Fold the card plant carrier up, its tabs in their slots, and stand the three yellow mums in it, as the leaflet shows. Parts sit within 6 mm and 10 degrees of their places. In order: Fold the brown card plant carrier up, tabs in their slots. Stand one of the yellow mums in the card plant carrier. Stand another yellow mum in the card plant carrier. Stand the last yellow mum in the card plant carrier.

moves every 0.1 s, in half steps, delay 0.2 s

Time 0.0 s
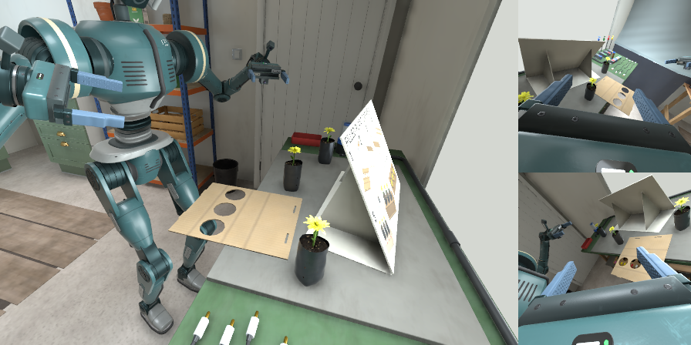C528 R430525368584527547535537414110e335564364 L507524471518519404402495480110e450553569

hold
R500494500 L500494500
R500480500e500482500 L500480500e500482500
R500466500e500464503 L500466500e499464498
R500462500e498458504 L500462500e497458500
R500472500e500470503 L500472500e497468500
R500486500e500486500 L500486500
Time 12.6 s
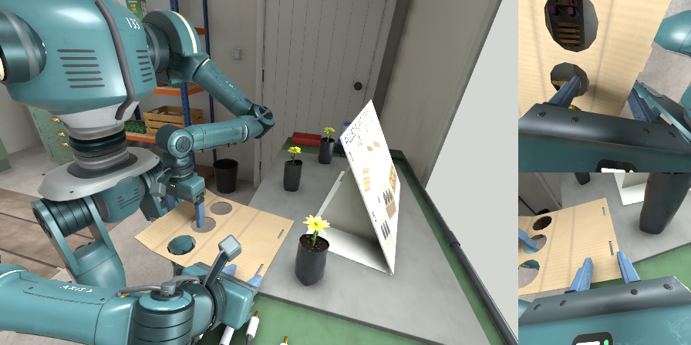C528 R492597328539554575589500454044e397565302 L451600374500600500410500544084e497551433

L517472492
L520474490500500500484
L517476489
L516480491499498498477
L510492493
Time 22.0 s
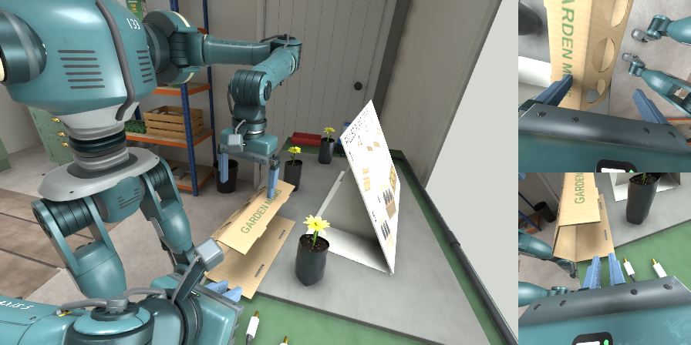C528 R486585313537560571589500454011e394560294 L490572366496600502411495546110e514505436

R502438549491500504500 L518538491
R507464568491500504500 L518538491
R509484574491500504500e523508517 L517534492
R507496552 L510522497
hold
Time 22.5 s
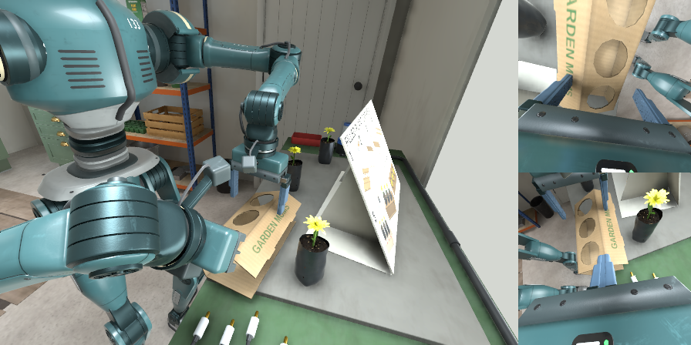C528 R487569326534569564588500453000e397556292 L496581363495600502411495545110e514510434

hold
hold
hold
R500524500 L499506498497500492500
R497546500500502500500 L500510497492500486500
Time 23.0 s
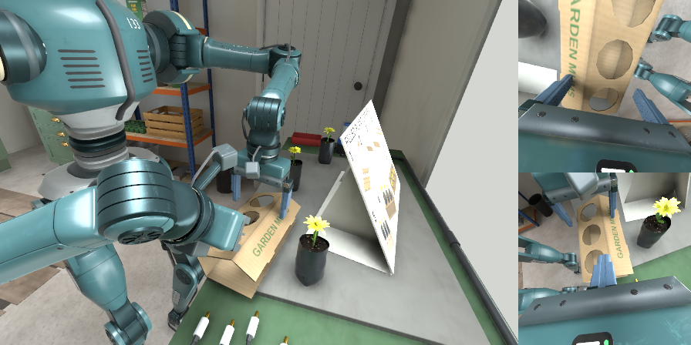C528 R487569329534570563588500453000e398557293 L497582363496600502411495545110e514510434

R497546500 L499512498491502482500
R500532500 L500512500490502480500
R500518500 L503514500489500476500
L503516500487500473500
L508516497487500473500
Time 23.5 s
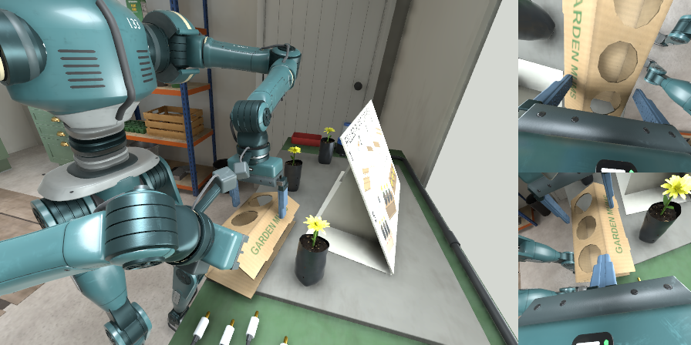C528 R487578329534569563588500452000e395559294 L497584363511599494412512545110e514510435

L515520493487500477500
L521526491491500482500
R504500499 L520528493493500485500
R516494495502500499500 L518528494497500490500
R534492492504500499500 L512528496500500497500
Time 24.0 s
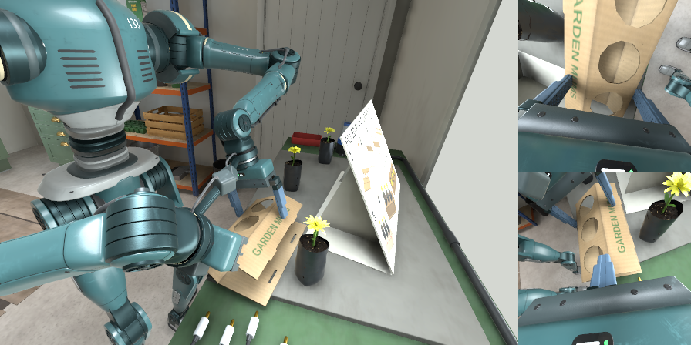C528 R487578329535570563588500452000e395559294 L499588362531594484417535543110e514513435

R548498494509500496500 L498520501504500509500
R556506500514500492500 L486510508510500520490
R560510502516500491500 L482504509510500523500e502488499
R557510502516500491500 L483500508510500520500e502490499
R536506501
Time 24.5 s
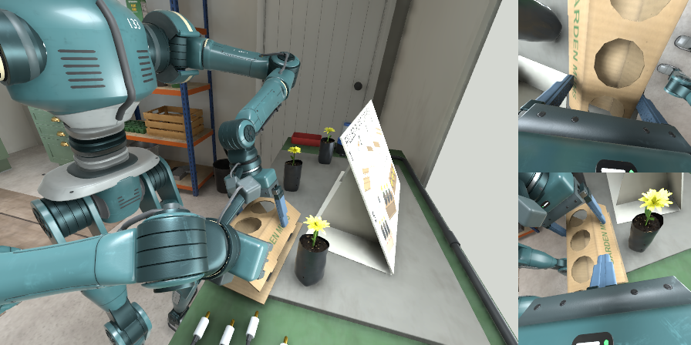C528 R497578328537563568588500452000e402558296 L499592362524596488414527544102e513515434

R513502500 L496500501504500505500
hold
L498500501500500500490
L500500500500500500490
L500502500500500500490
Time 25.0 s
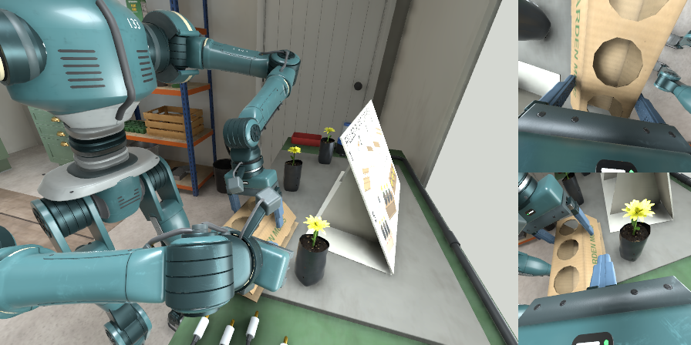C528 R503579328539558572588500453000e409558299 L497592363518598491413520545100e513514434

L500502500501500502490
L500502500501500502490
R500502500 L500506500501500502490
L500508500501500504490
hold
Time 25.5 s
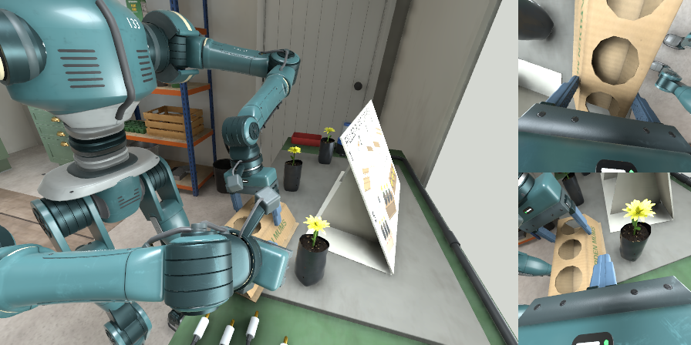C528 R503579328539558572588500452000e408558299 L497591363519598490413521544088e513513434

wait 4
R503502498
hold
hold
hold
R515524493 L500510500502502503508
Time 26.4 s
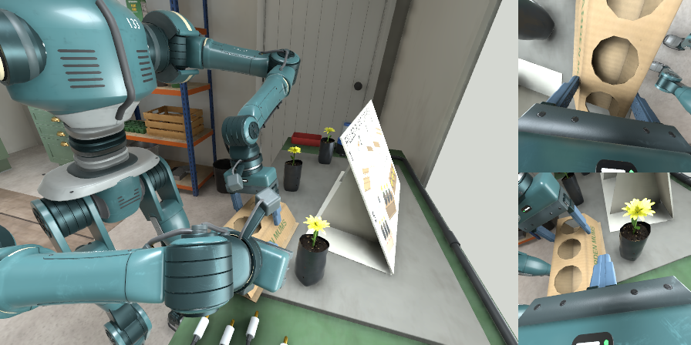C528 R503579328539558572588500452000e408558299 L497591363519598490413522544088e513513434

R527548487
R520560490
R505560496 L500506500
R496552501500500500500
R496544501
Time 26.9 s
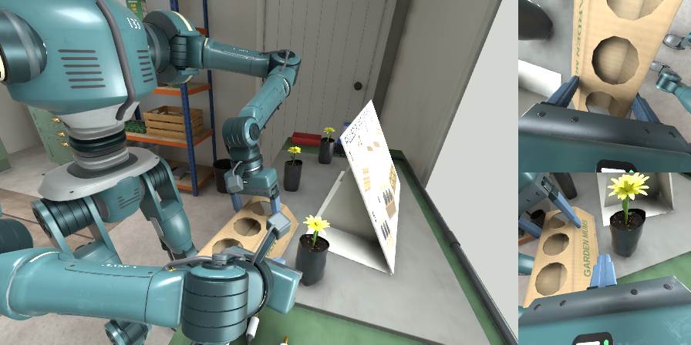C528 R507590326539558572588500453000e412558302 L497592363519598490413521545088e513514434

R496534501
R497528502 L500504500
R500516500 L506504495
L511502492
L517500489
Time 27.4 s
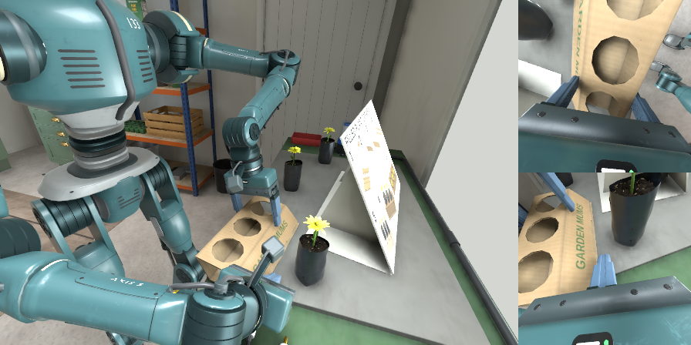C528 R506598327539557572588500453000e412559304 L497592363519598490413521545088e513514434

L518500491502500503500
L518504491504498509508
L518508491508498514500
L518514491509498518500
R497506502 L521522491510496520500
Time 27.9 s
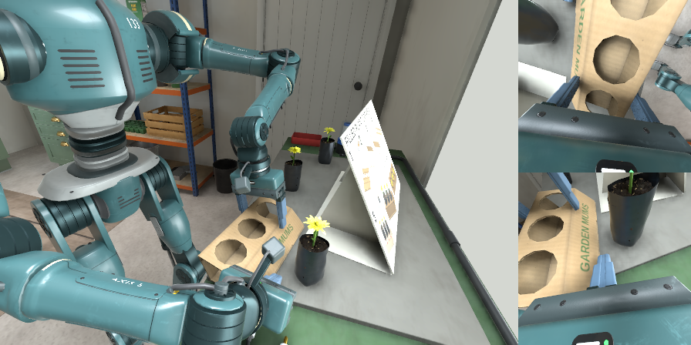C528 R506598326540557572588499452000e412559304 L500591361515599493413517546087e513513433

L520532493510496520508
L516538495510496520508
L512542499510494520508
L502542503511494522508
L496536505509496518508
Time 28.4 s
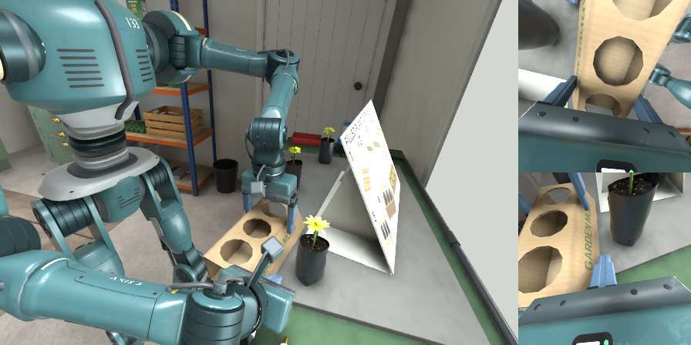C528 R506598326540557571588499452000e412559304 L503591359504600498412505548097e513514431

hold
L492528509506496511508
hold
L493524508
L496516505505498504500
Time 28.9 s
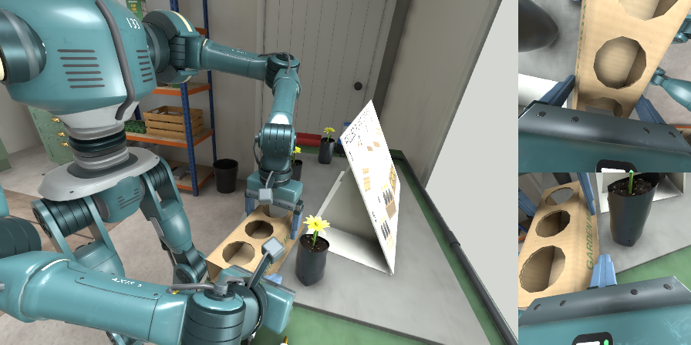C528 R506598326540557572588499452000e412559304 L504593358499600499412499547100e513516430

L497508502503498500500
L501500502499500496500
L506492498496500491509
L509488496496500491490
L508492497498500494505
L508498497
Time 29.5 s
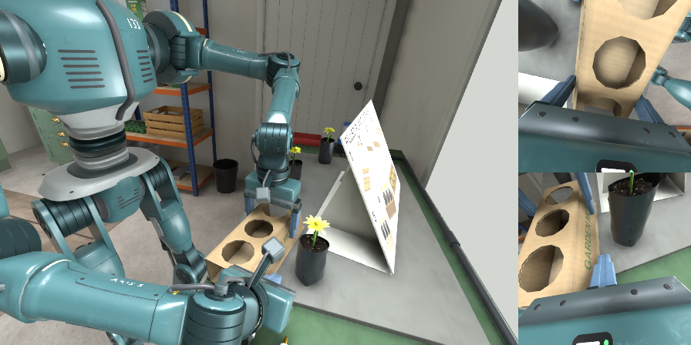C528 R506598327540557572588499452000e412560304 L504592358503600498412504547099e513514430

L508500497500498500505
L508502497
L509502496500498500505
hold
L509502496500496497505
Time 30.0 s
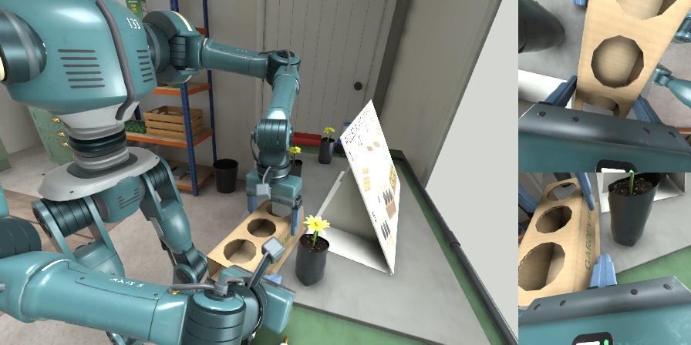C528 R506598327540557572588499452000e412559304 L505592358504600498413504548090e513514430

hold
hold
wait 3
L506504498499496498507
L508508497
L508512497500496500500
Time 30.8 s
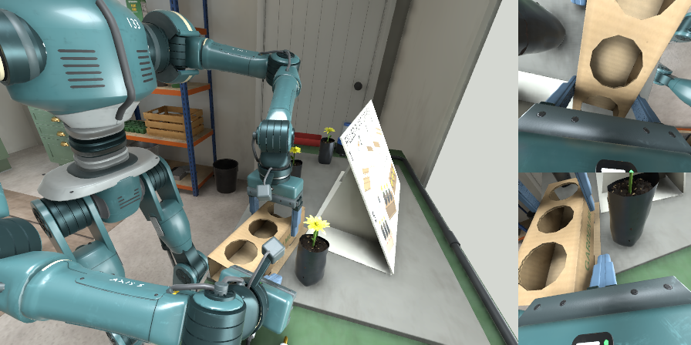C528 R506598326540557572588499452000e412559304 L506592357504600498413504549089e513514430

L506512498501494502500
L506514498501494502500
L506518498502494503500
L506518498
L506520498502494503500
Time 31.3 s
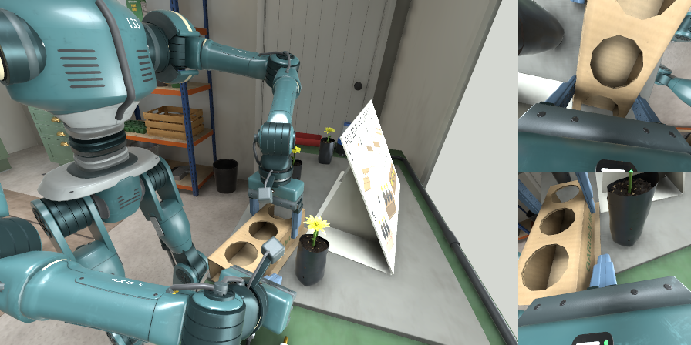C528 R507598326540557572588499452000e412559304 L506593357503600498413503549090e513515429

hold
L508518497501496502507
hold
hold
hold
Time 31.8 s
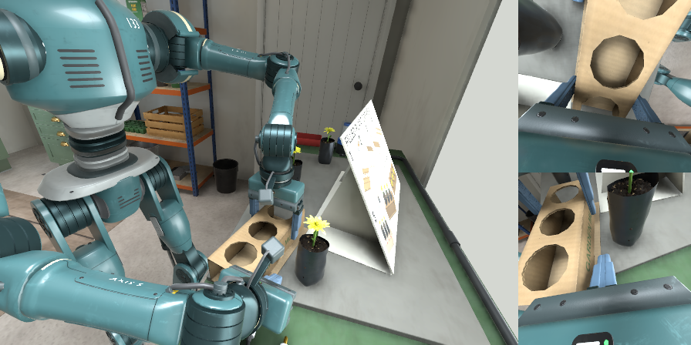C528 R507598326540557571588499452000e412559304 L506594358501600499413501549091e512515429

hold
L508512497500496500515
L508506497
L502494499
L500488500
L500492500
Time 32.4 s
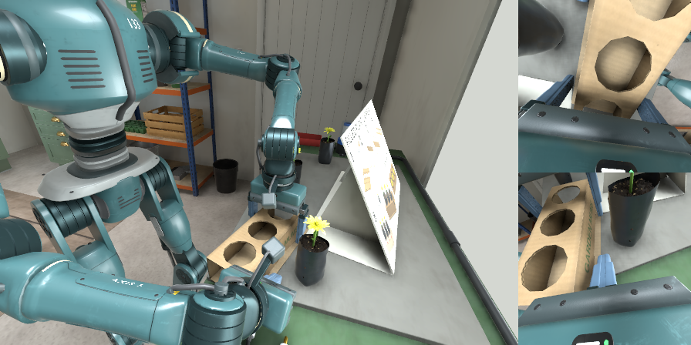C528 R506598327539557572588500452000e412560304 L507595357501600499412501548106e512516429

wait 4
L500502500
L498502501
hold
hold
hold
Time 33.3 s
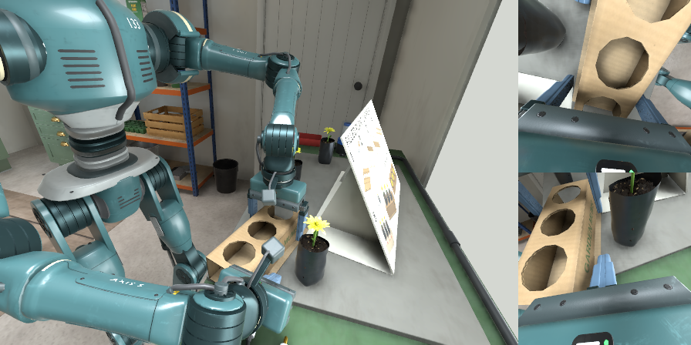C528 R506598327539557572588500453000e412560304 L506593357501600499412501547106e512515429

R505484494 L500468500
R507460487 L501434502500498500496
R505434484e505488486 L502422509496496505500
R496428485 L504430522493494510484
R493426485 L509440538485490517500e506474571
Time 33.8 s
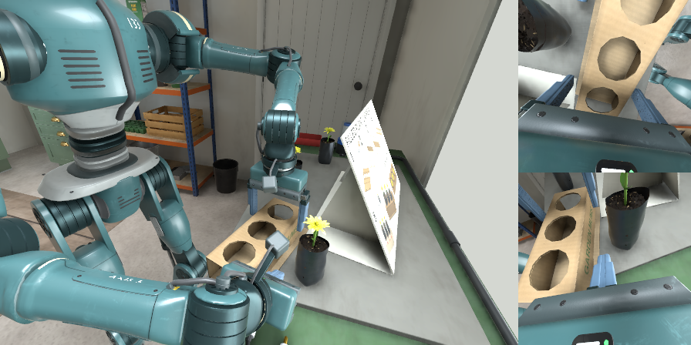C528 R507592325539557572588500453000e412558303 L507585358501600499412501547106e513512430

R495430486 L513448550481484522482
R497456492 L515450559477482523500
R498484497 L514452562476482521500
L516452563475480519500
L517454565475478517500
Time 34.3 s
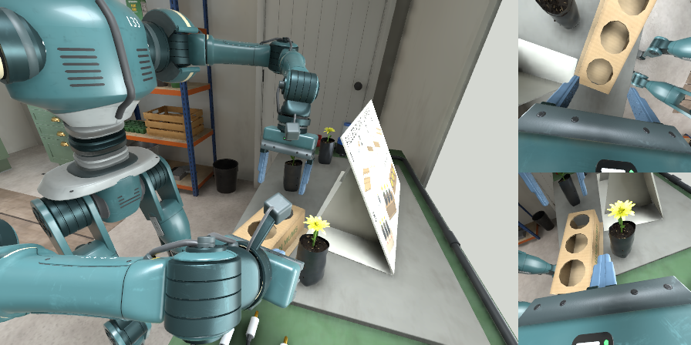C528 R506577322539558572588500452000e411555298 L510569370486597482407493537088e514506451

L518456567475476514500
L521460570474476509500
L522468571474474505500
L523474576475474504500
L522480579477472500500
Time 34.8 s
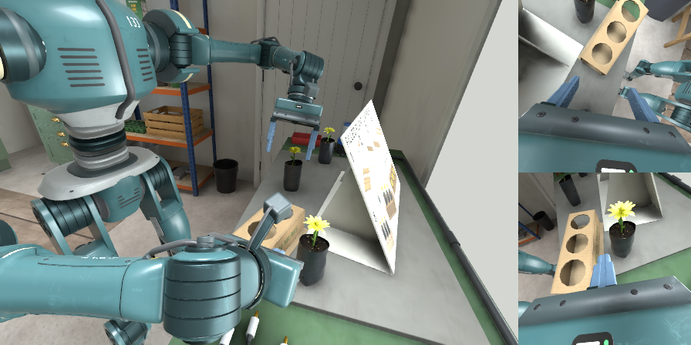C528 R506577322539557572588500453000e411554298 L515558387481588457403488519088e505506480

L522488581478472497500
L520494583478470491500
L519498584482470489500e404488568
L516504583485472487500e406488559
L514512577487474487500e414490545
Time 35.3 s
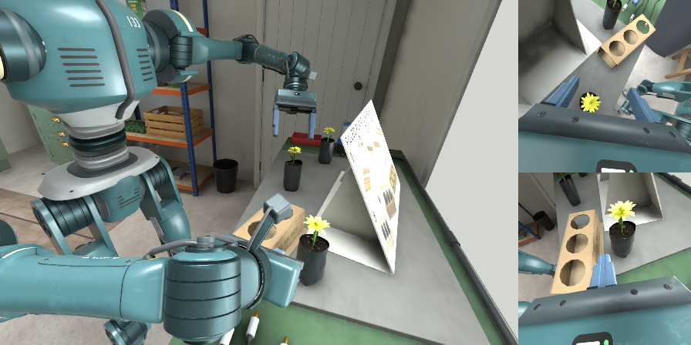C528 R506577322539557572588500453000e411555298 L521554408498577436400493495088e484503504

L512530552493480490500
L507548522496490495500
L504538505499496498500
hold
hold
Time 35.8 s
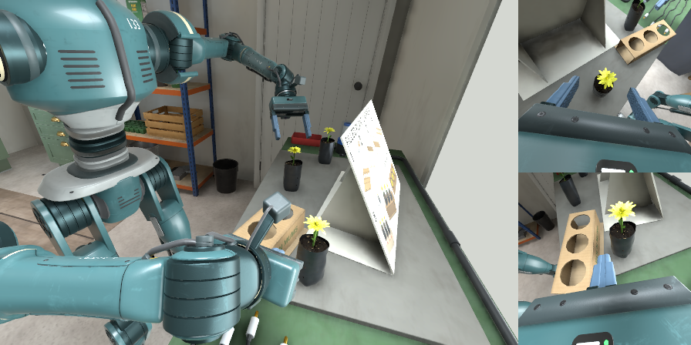C528 R506577322539558572588500453000e411555298 L524561422515571431402500478088e467501514

hold
hold
L499536486
L497570472500500500497
L497582467
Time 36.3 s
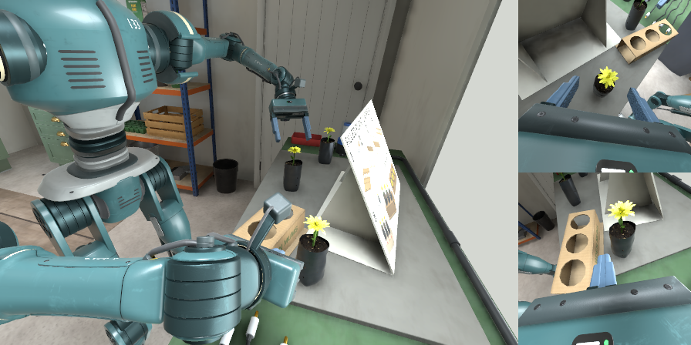C528 R506577322539558572588500453000e411555298 L524561422516571431403500478088e467501513

L501572469500500500489
R500500500 L503558470
L503546475
L502526486
L502510496502500499500
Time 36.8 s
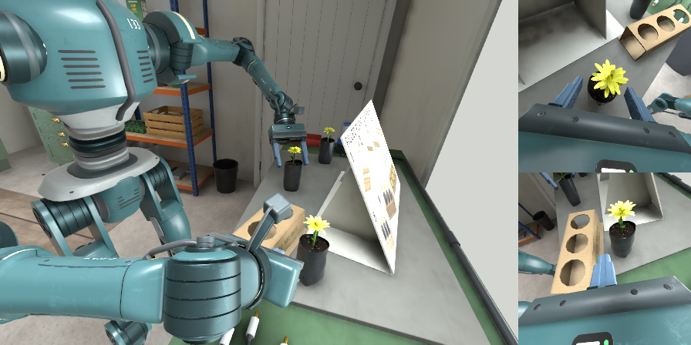C528 R506577322539558572588500453000e411555298 L524581413515571431402499478076e481506506

hold
L500498500500500500475
hold
hold
hold
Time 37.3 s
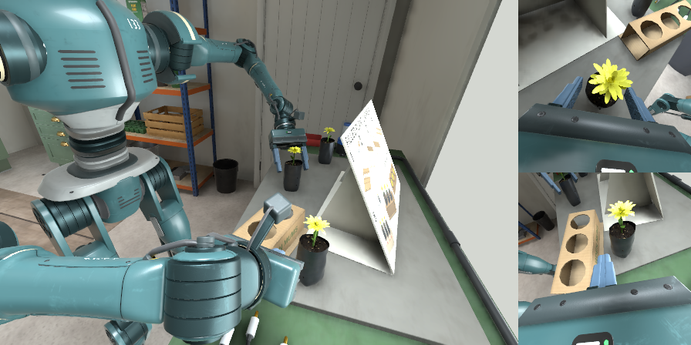C528 R506577322539558572588500453000e411555298 L524582412516571431403500478067e481506506

hold
hold
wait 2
L499466498
L498434491
L492422473
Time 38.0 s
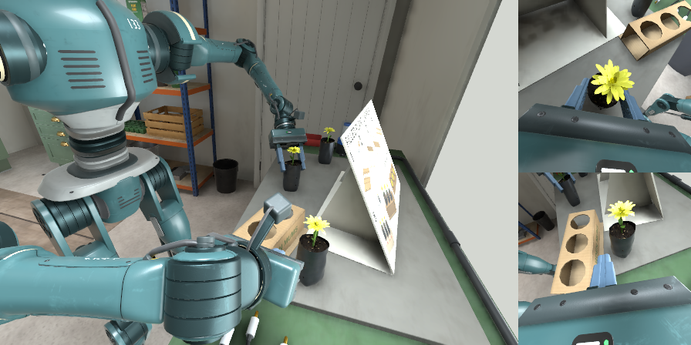C528 R506577322539558572588500453000e411555298 L524580412515571431402500478053e481506506

L485434454
L479446436
L475454424
L471464419
L469474416500498500500e556510455
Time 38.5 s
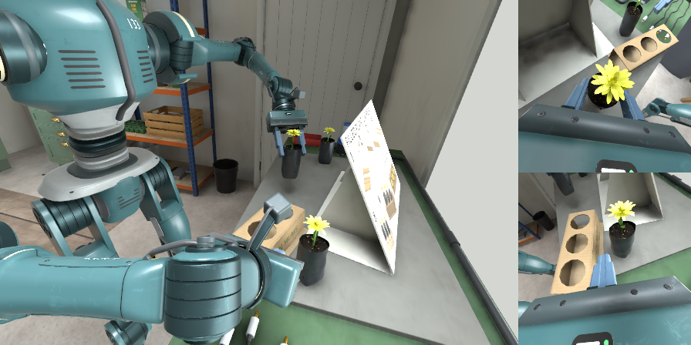C528 R506577322539558572588500453000e411555298 L520565402515571431402500478053e481505506

L469484413e562508443
L468490411
L466496413
L465500411
L465502408499498498500
